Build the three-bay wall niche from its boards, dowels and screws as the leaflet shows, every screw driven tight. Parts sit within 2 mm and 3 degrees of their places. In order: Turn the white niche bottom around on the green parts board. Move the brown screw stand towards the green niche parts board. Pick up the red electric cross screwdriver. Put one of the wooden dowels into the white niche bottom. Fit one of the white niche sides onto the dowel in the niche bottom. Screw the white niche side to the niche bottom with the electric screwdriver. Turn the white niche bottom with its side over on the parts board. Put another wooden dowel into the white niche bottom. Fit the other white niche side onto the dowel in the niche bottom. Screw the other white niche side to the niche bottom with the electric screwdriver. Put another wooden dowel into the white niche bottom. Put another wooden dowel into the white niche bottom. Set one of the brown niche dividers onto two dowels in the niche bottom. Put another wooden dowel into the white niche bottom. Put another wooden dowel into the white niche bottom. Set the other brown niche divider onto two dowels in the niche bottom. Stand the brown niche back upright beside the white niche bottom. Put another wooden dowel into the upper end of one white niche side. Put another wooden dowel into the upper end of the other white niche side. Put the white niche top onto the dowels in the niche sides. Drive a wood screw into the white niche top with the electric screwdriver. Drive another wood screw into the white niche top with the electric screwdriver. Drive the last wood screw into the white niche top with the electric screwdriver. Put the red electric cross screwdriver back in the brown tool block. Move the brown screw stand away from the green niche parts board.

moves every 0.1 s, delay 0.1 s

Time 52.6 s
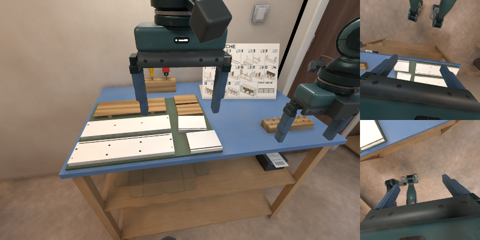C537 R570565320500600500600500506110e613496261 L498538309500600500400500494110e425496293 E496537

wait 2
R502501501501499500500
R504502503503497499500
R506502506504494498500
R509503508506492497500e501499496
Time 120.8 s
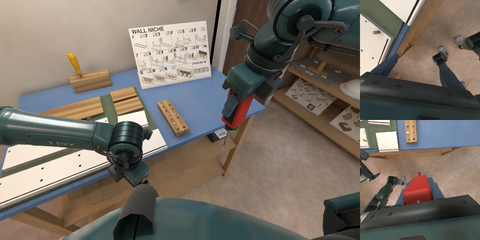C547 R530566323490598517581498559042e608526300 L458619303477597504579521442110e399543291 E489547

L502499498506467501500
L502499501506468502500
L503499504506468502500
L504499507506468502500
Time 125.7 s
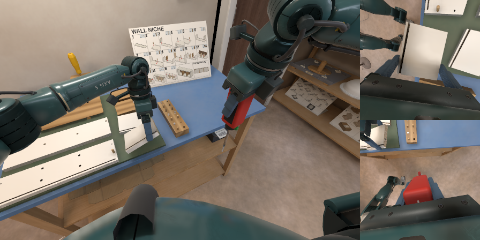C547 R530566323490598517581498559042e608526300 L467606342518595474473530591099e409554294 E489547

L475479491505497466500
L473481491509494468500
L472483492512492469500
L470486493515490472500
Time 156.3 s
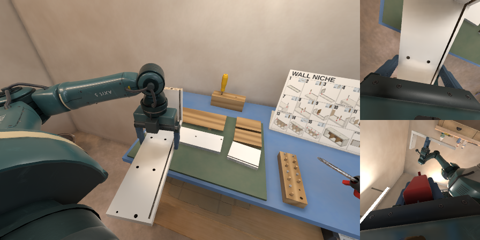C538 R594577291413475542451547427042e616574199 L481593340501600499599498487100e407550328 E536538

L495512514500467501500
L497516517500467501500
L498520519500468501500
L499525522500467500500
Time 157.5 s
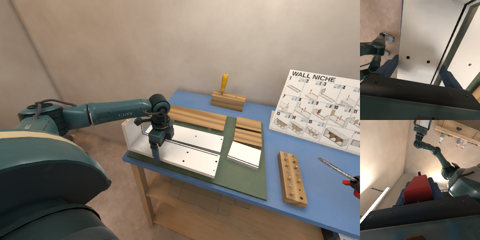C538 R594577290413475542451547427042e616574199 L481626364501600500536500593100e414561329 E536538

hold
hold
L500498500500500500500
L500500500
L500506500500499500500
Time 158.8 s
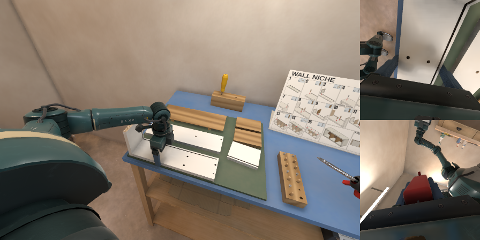C538 R594577291413475542451547427042e616574199 L481633364501600501534499594100e415564329 E536538

hold
L499504499499500501510
hold
hold
hold
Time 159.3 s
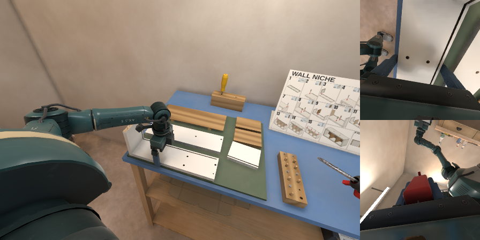C538 R594577291413475542451547427042e616574199 L481633364501600500534500594109e415564329 E536538

R506499497 L499496499500500500500
R516500492 L500483499500501500500
R524490488 L508471498501508499500
R525473485 L520470492502519498500
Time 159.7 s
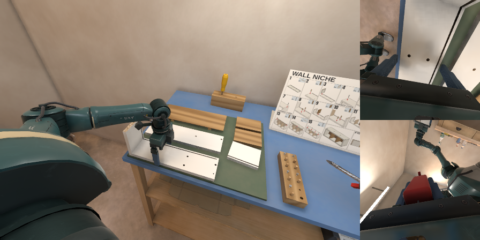C538 R598577288413475542451547427042e616574198 L481629364501600500536499593110e414563329 E536538

R523461483 L534474486502528498500
R521457480 L547479480502533498500
R521467480e506481487 L553484478502533499500
R522484481 L556488476503532499500
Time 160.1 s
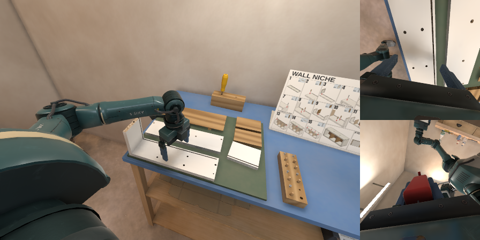C538 R609560280413475542451547427042e619565192 L500618356505600503575495566110e425565334 E536538

R518497486 L558490476503531499500
L558492476503530499500
L559493475503530499500
L558495475503529499500e552500505
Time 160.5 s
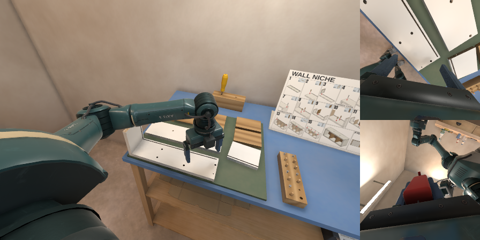C538 R614560276413475542451547427042e620564191 L522614346507600505595492530110e441568338 E536538

R500500500 L558497476504529499500
L559498476504530499500
L558499475504530499500
L558500475505529499500
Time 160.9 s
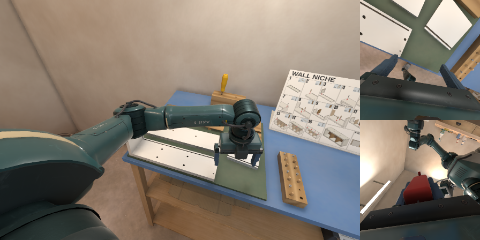C538 R614560276413475542451547427042e620564191 L550613334511599506598491481110e470567337 E536538

L559502475505530499500
R500499500 L558503476505531499500
L556506476506532499500
L552509478507532500500
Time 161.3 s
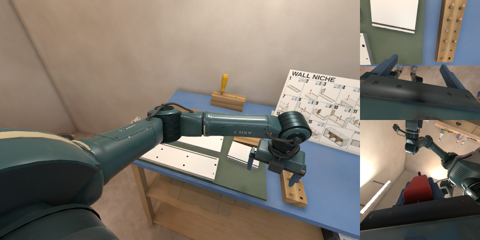C538 R614560276413475542451547427042e620564191 L572614325514599508582493443110e488565332 E536538

L542512482506530500500
L527514490505524499500
L514512496503516499500
L505506499
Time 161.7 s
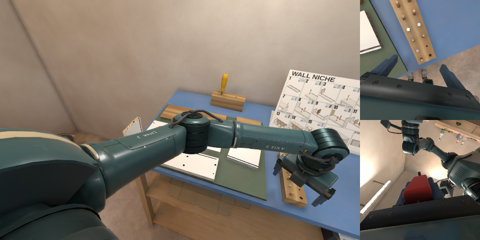C538 R614560276413475542451547427042e620564191 L588619318517598510553500415110e503562322 E536538

hold
L500500500500500500500
hold
hold
L499501500500500499460
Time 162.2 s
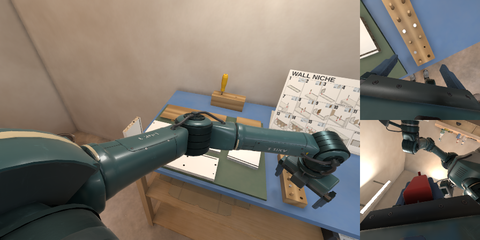C538 R614560276413475542451547427042e620564191 L589620318517598510550500413110e504563320 E536538

L499502500500500499460
L500503500500500500460
L500503499501500500460
L500503499501500500460
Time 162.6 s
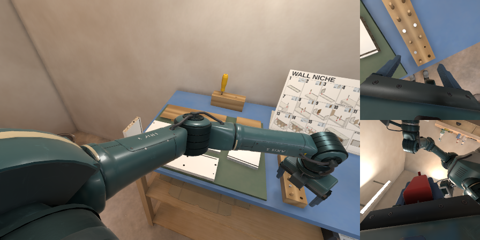C538 R614560276413475542451547427042e620564191 L589621318518598510550500413086e504563320 E536538

L500503499500500500460
L500503499500500500460
L500504499500500500460
L500506499500500500463
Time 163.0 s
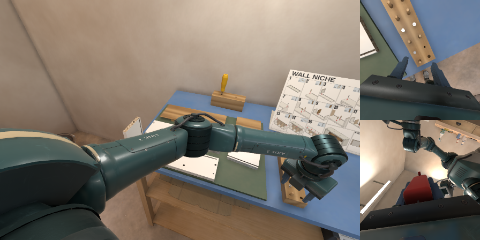C538 R614560276413475542451547427042e620564191 L589622317518598511550500413055e504564320 E536538

L500508499
L500510500
L500510500
L499507500
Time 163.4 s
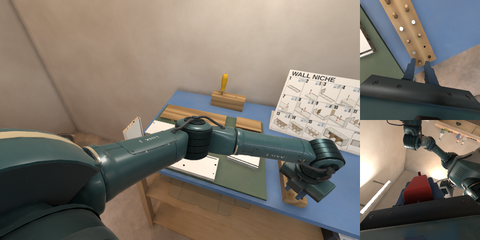C538 R614560276413475542451547427042e620564191 L589625317518598511550500413019e504565319 E536538

hold
hold
hold
L500499500500501500482
hold
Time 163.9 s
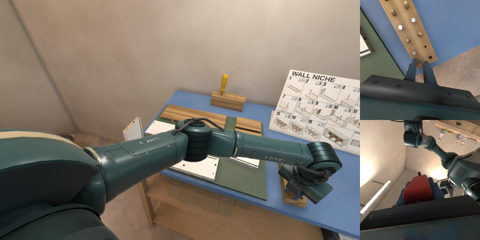C538 R614560276413475542451547427042e620564191 L589627317518598511550500413018e504566319 E536538

hold
L500500500
hold
hold
hold
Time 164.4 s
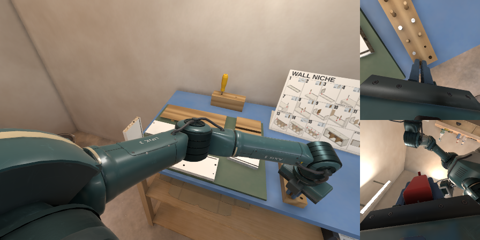C538 R614560276413475542451547427042e620564191 L589627317518598511549500413006e504566319 E536538

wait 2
L500498500
L500493500
L500485500
L493477504
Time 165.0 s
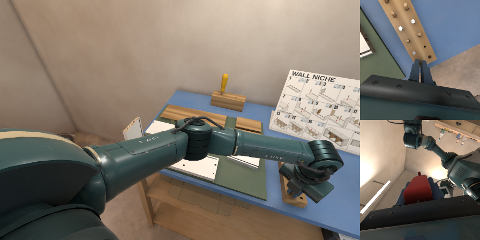C538 R614560276413475542451547427042e620564191 L589624317518598511549500413006e504565320 E536538

L482472510
L469474517
L457480524
L449488528499498500500
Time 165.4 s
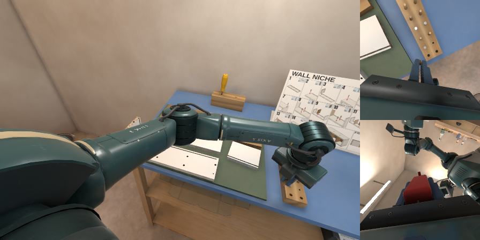C538 R614560276413475542451547427042e620564191 L579614322519598511549500413006e497561327 E536538

L446493529499496500500
L445498530500493501500
L445501530500490501500
L446506530499487501500
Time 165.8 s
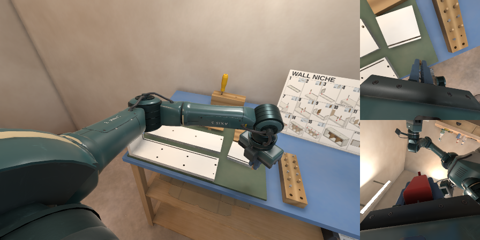C538 R614560276413475542451547427042e620564191 L554611337518598513557500418006e469561340 E536538

L447510529499485500500
L454516525500485500500
L468521518500487501500
L482518511500491501500
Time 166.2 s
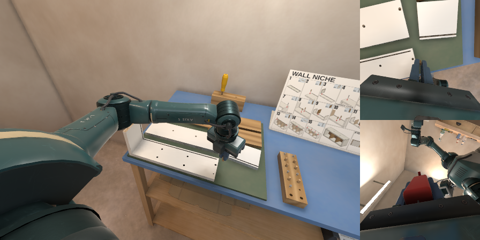C538 R614560276413475542451547427042e620564191 L536617347515598515572500430006e454562341 E536538

L492509505
hold
L500500499
hold
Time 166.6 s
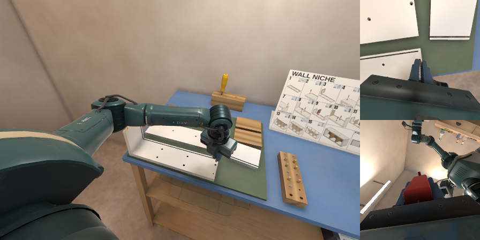C538 R614560276413475542451547427042e620564191 L533620349514598516575500434006e450563340 E536538

L500502499
L500506499501500500500
L500509498502500500500
L500510498502500500500
L499509499
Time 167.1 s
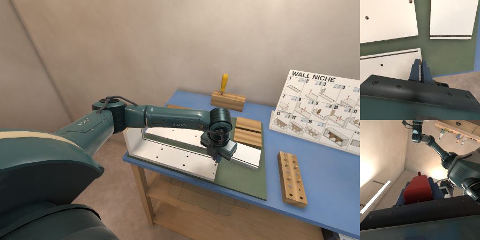C538 R614560276413475542451547427042e620564191 L533622348514598517575501434006e450564340 E536538

L499508500
L500508500
L501510500
L500513499
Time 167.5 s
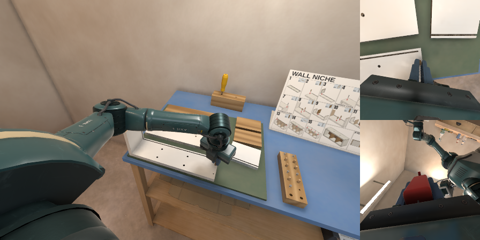C538 R614560276413475542451547427042e620564191 L533626348514597518576502434006e450566340 E536538

L500514499500500500500
L500510499
L500503499
L500499499
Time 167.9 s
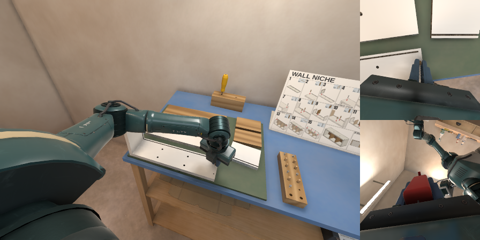C538 R614560276413475542451547427042e620564192 L533627349514597519576502435006e450567340 E536538

hold
hold
L500499500
hold
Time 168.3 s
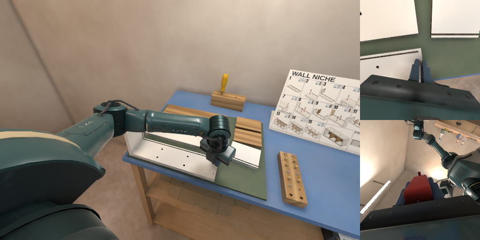C538 R614560276413475542451547427042e620564191 L533627348514597518576502434006e450567339 E536538

L500499500500500500512
hold
hold
hold
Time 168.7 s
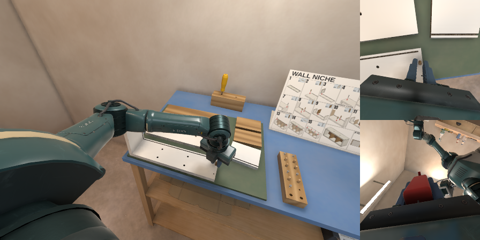C538 R614560276413475542451547427042e620564191 L533627348514597518575501434018e450567339 E536538

R501501500500499496500 L500496500
R504504501499498488500 L500488500
R503507506498497480500 L500486499
R497508514497496473500 L500492499
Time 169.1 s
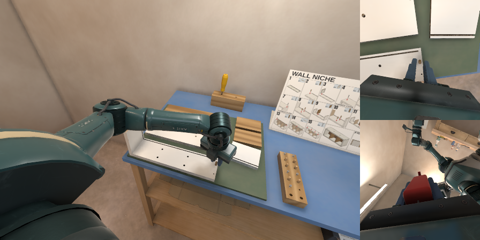C538 R615562277409490540461553425042e621561195 L533623348514597518575502434018e450565340 E536538

R491508522497495469500
R487507528497495467500
R484507531497495467500
R483507532497495468500
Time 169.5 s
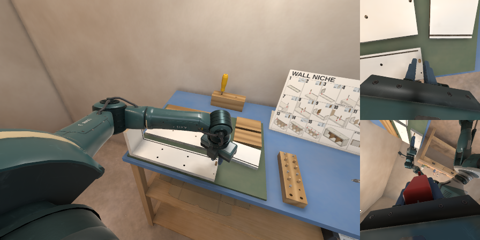C538 R610566288413537532496560420042e622554205 L533623348514597518575502434018e450565340 E536538

R482507534497495468500e500478527
R481507535497496468500
R481508535497496468500
R482509535497495468500
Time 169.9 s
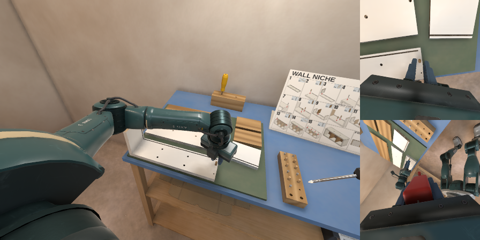C538 R603569303439575524530550418042e622545218 L533623348514597518575502434018e450565340 E536538

R482510534497495468500
R482512534497495468500
R484515532497495468500 L500500500
R486519530497495468500
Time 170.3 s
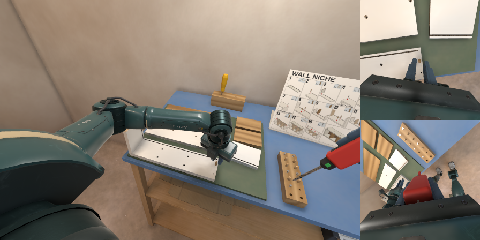C538 R596574316475595517553528420042e618538231 L533623348514597518575502434018e450565340 E536538

R490522523497496472500
R494524514498497477500
R498519507499498485500
R500509502499499494500
